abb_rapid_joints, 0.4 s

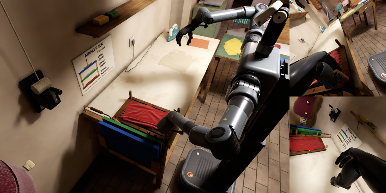R joints 91 109 -81 133 104 -49 8, 500 -257 1261, 0 0 -100, 81 58 0, 40, tips 17 19 124, 26 75 125, 6 75 125, -15 75 121. L joints 5 93 -41 127 106 -31 -56, 365 277 945, -2 -2 -100, -32 95 -2, 10, tips 17 -33 123, 25 -61 124, 6 -59 125, -14 -43 56. Torso joints 812. Base. Camera 169 935 1885, 35 -64 -69, -88 -48 0
T_ROB_R: MoveAbsJ [90.7,109.1,-81.0,133.0,104.3,-48.8,8.4], vmax, fine, tool0;
T_ROB_R: g_MoveTo 39.9;
T_ROB_R: Set_thumb [16.8,18.7,123.7];
T_ROB_R: Set_index [26.1,75.3,124.6];
T_ROB_R: Set_middle [5.6,74.9,125.0];
T_ROB_R: Set_ring [-15.1,75.5,121.1];
T_ROB_L: MoveAbsJ [4.9,92.8,-41.4,126.6,105.7,-30.8,-55.7], vmax, fine, tool0;
T_ROB_L: g_MoveTo 9.8;
T_ROB_L: Set_thumb [16.7,-33.4,122.9];
T_ROB_L: Set_index [24.7,-60.5,124.5];
T_ROB_L: Set_middle [5.6,-58.8,124.6];
T_ROB_L: Set_ring [-13.6,-43.2,56.0];
Set_torso [812.1];
Set_base [0.0,0.0,0.0];

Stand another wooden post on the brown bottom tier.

T_ROB_R: g_MoveTo 40.0;
T_ROB_R: Set_thumb [16.9,18.6,123.7];
T_ROB_R: Set_index [26.1,75.4,125.0];
T_ROB_R: Set_ring [-15.2,75.0,121.1];
T_ROB_L: MoveAbsJ [4.9,92.3,-41.8,126.2,105.2,-30.9,-55.7], vmax, fine, tool0;
T_ROB_L: g_MoveTo 0.0;
T_ROB_L: Set_thumb [19.7,-58.5,112.9];
T_ROB_L: Set_index [23.7,-44.7,118.5];
T_ROB_L: Set_middle [5.6,-45.1,118.1];
T_ROB_L: Set_ring [-13.4,-43.3,56.0];
